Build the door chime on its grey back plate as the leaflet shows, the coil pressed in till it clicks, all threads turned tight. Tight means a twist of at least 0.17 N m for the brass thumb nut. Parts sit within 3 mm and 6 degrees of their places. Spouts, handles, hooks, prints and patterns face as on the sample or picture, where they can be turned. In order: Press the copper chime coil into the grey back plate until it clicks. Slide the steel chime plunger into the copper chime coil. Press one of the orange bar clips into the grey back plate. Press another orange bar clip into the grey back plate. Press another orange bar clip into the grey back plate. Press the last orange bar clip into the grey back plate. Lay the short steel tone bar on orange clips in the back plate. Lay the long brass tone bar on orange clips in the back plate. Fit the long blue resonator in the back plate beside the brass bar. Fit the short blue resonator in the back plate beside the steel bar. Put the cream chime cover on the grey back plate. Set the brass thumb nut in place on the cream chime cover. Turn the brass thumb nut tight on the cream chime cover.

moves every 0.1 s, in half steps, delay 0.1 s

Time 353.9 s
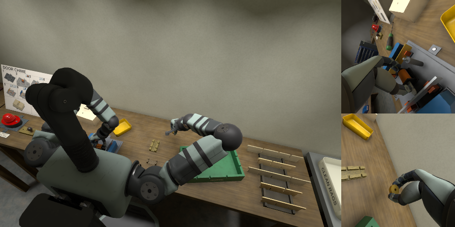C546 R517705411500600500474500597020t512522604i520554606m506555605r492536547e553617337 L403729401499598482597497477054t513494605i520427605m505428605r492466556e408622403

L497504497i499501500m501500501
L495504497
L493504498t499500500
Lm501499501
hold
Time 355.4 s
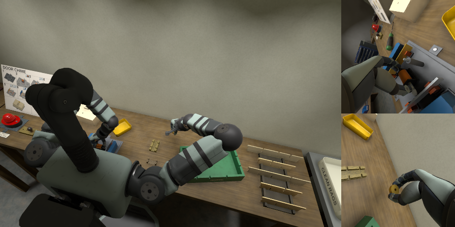C546 R517705411500600500474500597020t512522604i520554606m506555605r492536547e553617337 L403729401499598483597497477054t512494604i520427605m505427605r492466556e407622404

hold
hold
hold
Lm502501501
Rt502516496i499489496m499493497 Lt500498501m502502501
hold
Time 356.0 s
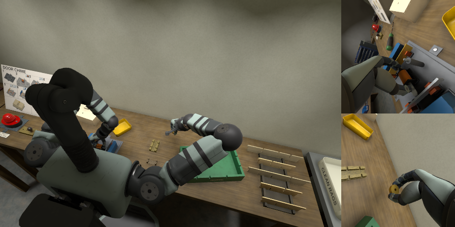C546 R517705411500600500474500597020t512522604i520554606m506555605r492536547e553617337 L403729401498598483597498477055t512493604i520427605m506425605r492466556e407622404

Lt501498500m501502500
Lt501500500m501501500
L499502498t501495500i500503500m500503500r500500499
L499496498t501488499i500507500m499507499r500500497
L501480502t501485499i500508500m499509499
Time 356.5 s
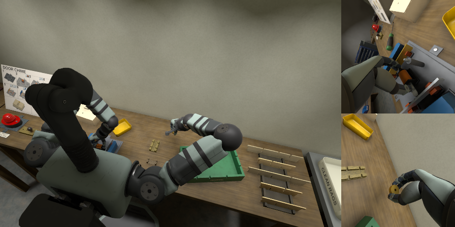C546 R516705411500600500474500597020t512521604i520553605m505554605r492536547e553617337 L402729401498598483597497477052t513492605i520428605m506426606r492466555e407622403

L501462504t500490499i500504500
L500442506t499509500i500495500m500496500r500500502
L497424505i500493500
L484430525502502499500t500512500
L466452559504504501500e462470487
